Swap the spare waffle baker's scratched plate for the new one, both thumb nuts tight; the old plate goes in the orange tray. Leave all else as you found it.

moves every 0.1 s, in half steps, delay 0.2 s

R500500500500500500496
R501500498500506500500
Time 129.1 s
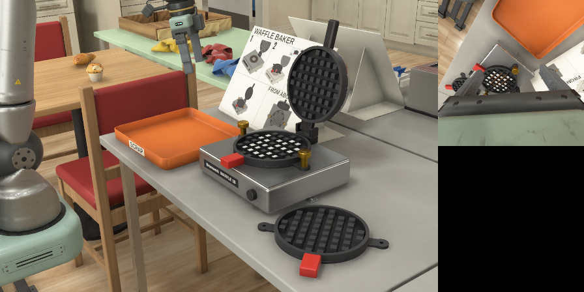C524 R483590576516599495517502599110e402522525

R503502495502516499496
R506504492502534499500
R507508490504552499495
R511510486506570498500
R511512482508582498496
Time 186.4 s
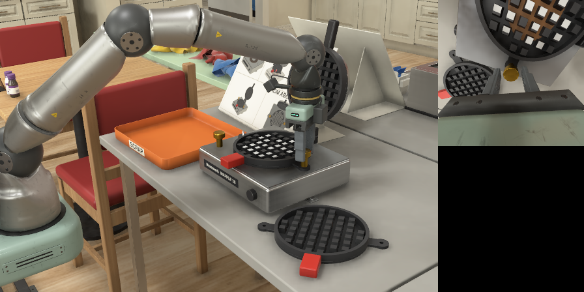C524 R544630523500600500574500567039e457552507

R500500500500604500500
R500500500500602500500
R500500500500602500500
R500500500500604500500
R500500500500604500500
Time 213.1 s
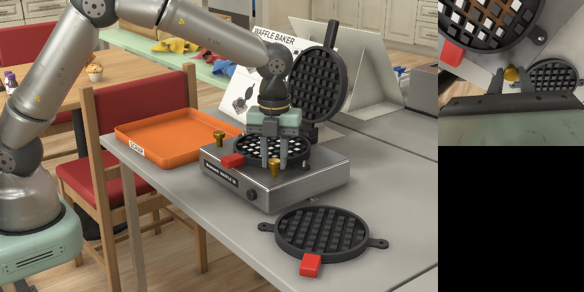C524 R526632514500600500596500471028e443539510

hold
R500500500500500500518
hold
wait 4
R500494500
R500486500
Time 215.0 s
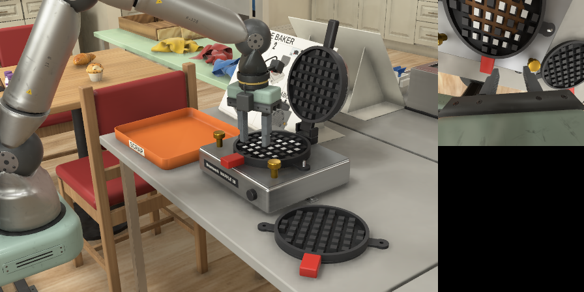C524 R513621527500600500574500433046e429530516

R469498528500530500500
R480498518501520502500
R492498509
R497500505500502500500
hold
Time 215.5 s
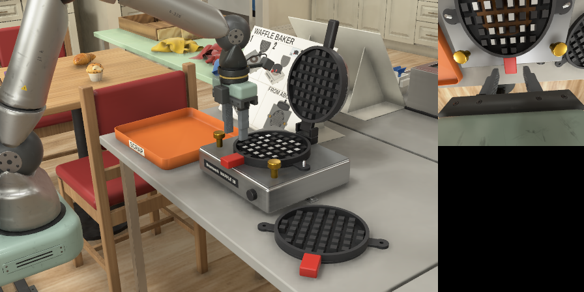C524 R506620533500600500554500416046e423528518

hold
R499510498
R500522500500500500497
R500538500
R500548500500500500496
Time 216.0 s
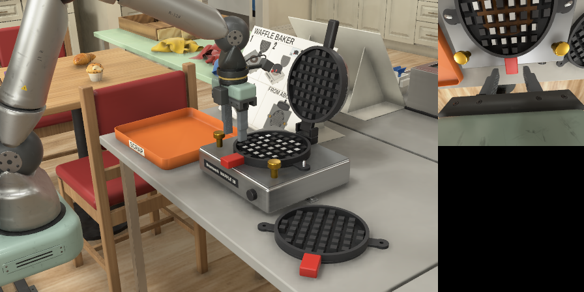C524 R506622534500600500554500416044e424528519

R500546500
R500542500
R500536500
R500530500500500500497
R502520501
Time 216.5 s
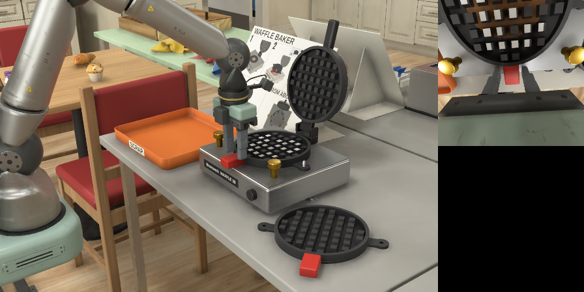C524 R506635534500600500554500416037e429530519

R506512505
R507506504
R505502503
hold
hold
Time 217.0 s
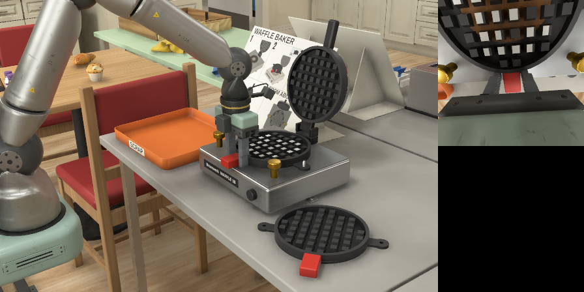C524 R507637534500600500554500416037e431531520

R502500499500500500462
hold
hold
R501500502
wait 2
R501498502
R501496502
R501490502501500498500
R501482502503500495500
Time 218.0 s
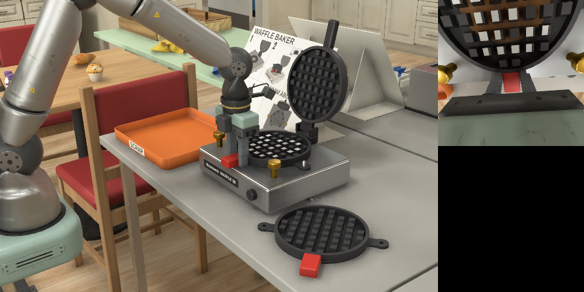C524 R507637534500600500554500416031e431532520

R502472501
R502462501504500493500
R502456501
R501452502
R502458499
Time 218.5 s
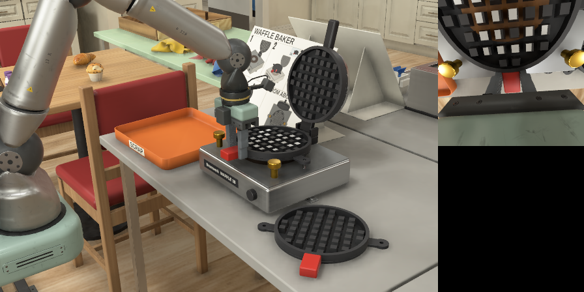C524 R507630534502600501554500416032e427530519

R502458499
R500470500503500497500
R501480502
hold
R501494502503500495500
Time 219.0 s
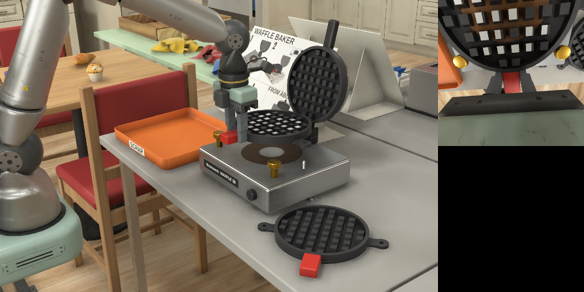C524 R507622534502600501554500416031e424528519

R500496500
hold
hold
R495496506503500495500
R488498510
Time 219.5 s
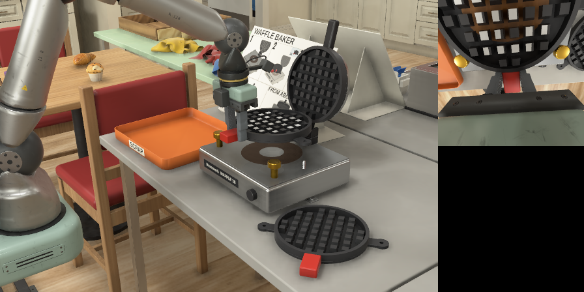C524 R507622534502600502554500416031e423528519

R478498517
R468498526
R457498538503498497500
R449500546
R443502554
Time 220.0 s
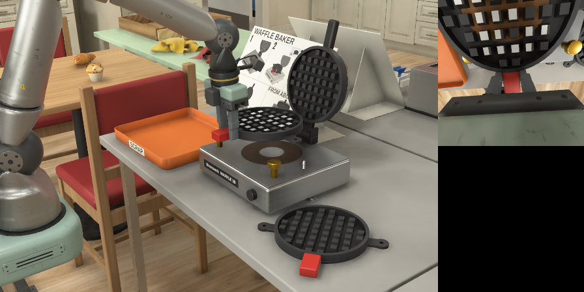C524 R499622540503600502555500416031e418526519

R439502563
R437500570503498497500
R440498574
R443500577503498497500
R444500579
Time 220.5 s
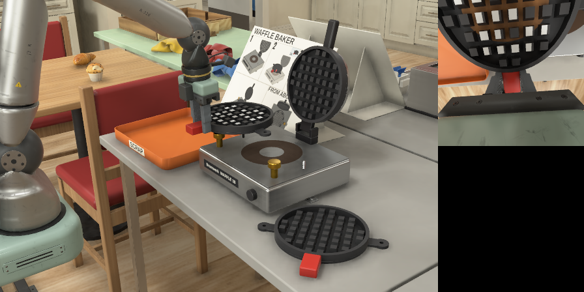C524 R481624560504600502555500417031e409523522

R443500577501498498500
R444498579
R444500579503498497500
R444500579503496497500
R445500576
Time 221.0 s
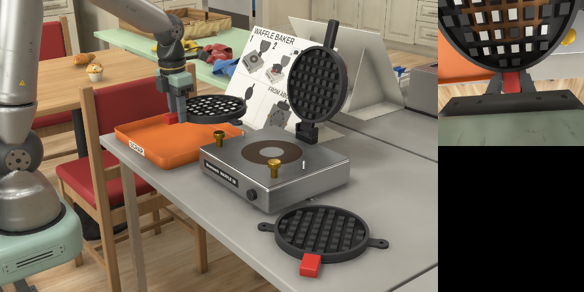C524 R467625579504600502556500417031e405523525

R446502574503498497500
R452510566
R462518555
R470526542
R478534531
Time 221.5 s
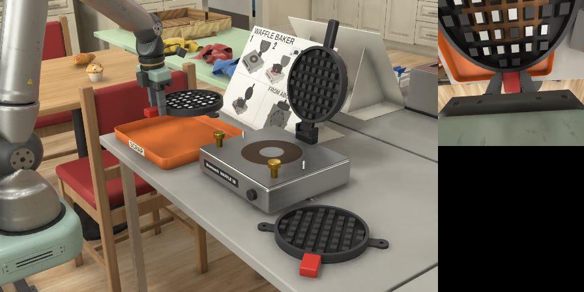C524 R454628598504600502558500418031e407524532

R489540518
R496542507
R499536502
R501528502
R500516500
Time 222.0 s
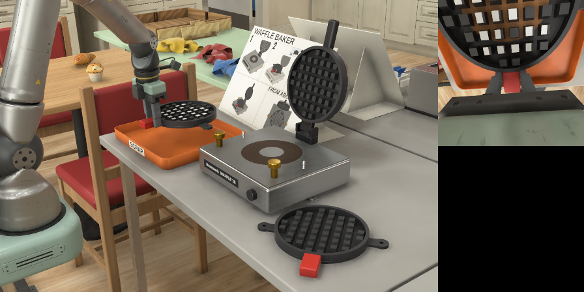C524 R450640603503600502558500418031e412527538

R499510498
hold
hold
hold
hold
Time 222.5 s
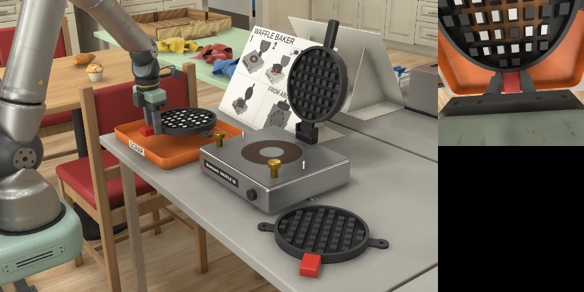C524 R450643602503600502558500418031e413528539

R502500501
R502506501
R500512500
R499518498503500495500
R501524498
R501526498
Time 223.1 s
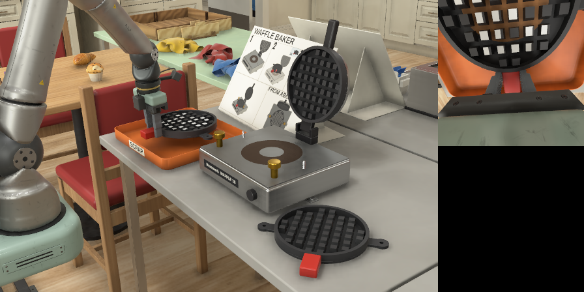C524 R450646602504600503558500418031e415529541

R501524498
R500518500
R500512500
R502508499
R502502499
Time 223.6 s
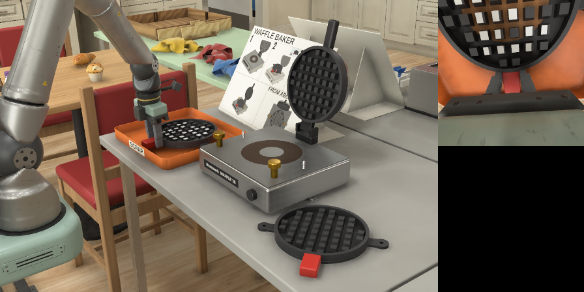C524 R450653602504600502558500418031e417531544

R501500502
hold
hold
R500496500
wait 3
R500500500500500500516
hold
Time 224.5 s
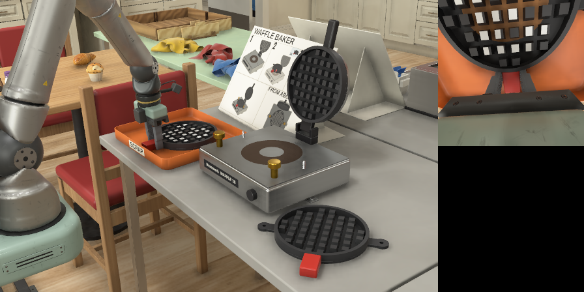C524 R450654602505600503558500418031e418531544

hold
hold
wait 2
R500492500
R500482500
R498464499
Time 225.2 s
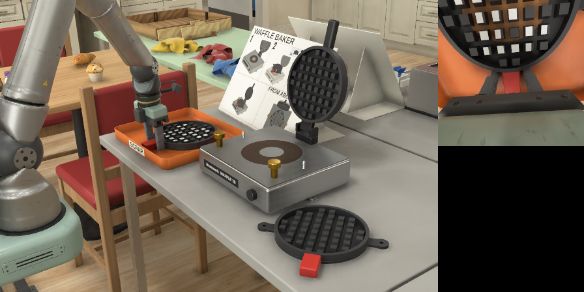C524 R450654602505600503558500418047e417531544

R497448497
R500434492
R506430484502498499500
R516436468506496498500
R528444452507494494500
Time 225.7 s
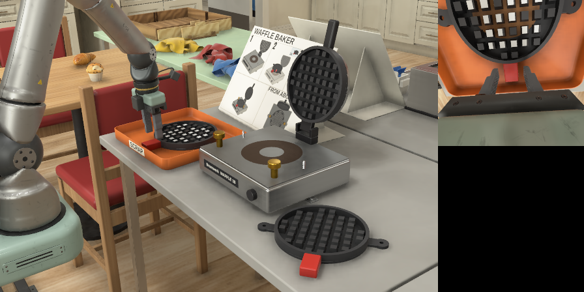C524 R450640601505600503558500418047e410526536

R542452436508492491500
R549458425509492489500
R555464417508490485500
R557466415506490484500
R558472414504492484500
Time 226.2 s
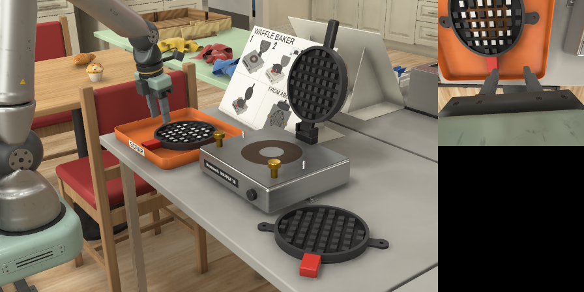C524 R460626584512599512563501423047e397521522

R558476412501492483500
R557484411497490484500
R559488410496490485500
R561490407493492483500
R558490406491494484500
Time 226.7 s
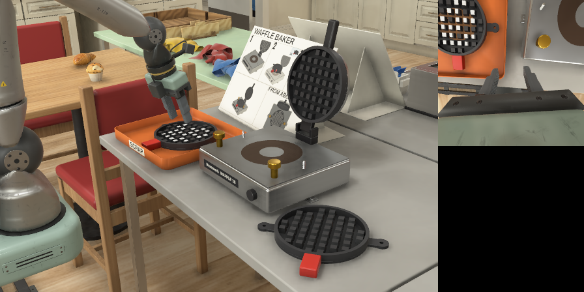C524 R478620558527595515570491430047e390520515

R559492408491494484500
R558494406490492486500
R558494406486492489500
R558498406484494496500
R554502407484494503500
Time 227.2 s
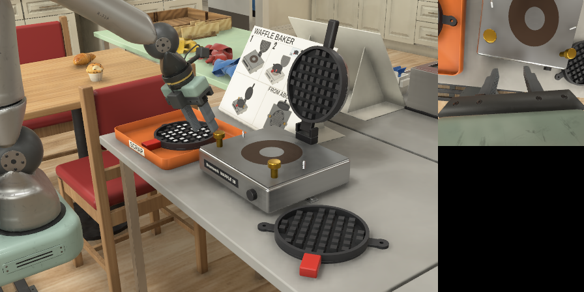C524 R492618534537592510573477436047e393520514

R554504405486492508500
R552506406489492512500
R552508406490492515500
R550508408490492515500
R552508408492492515500
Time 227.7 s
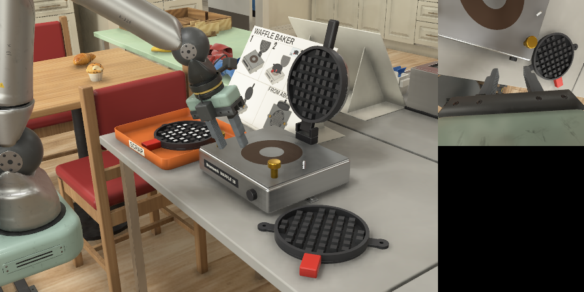C524 R509619506529596500580476445047e410523514

R552508408494492516500
R552508408496492516500
R550508408498490515500
R550506408500490515500
R553508410500490515500
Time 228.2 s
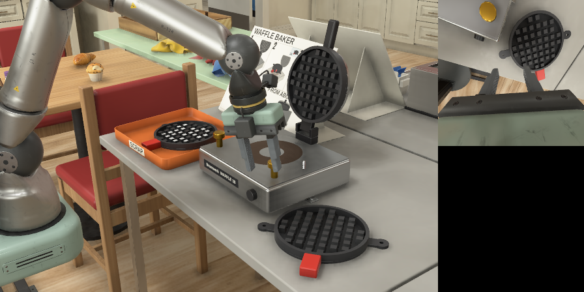C524 R521621483516599498587485453047e433533508

R550508413500490515503
R544516423501492512500
R535524436501492510500
R525532457500490506500
R516534477501492502500
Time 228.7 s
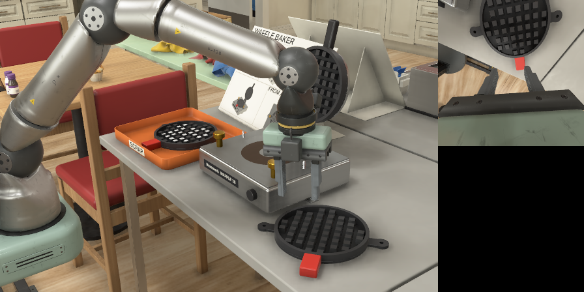C524 R535624458501600500592499462050e453550495

R505528490500496500500
R501520496500498500500
R500510500500498500500
hold
hold
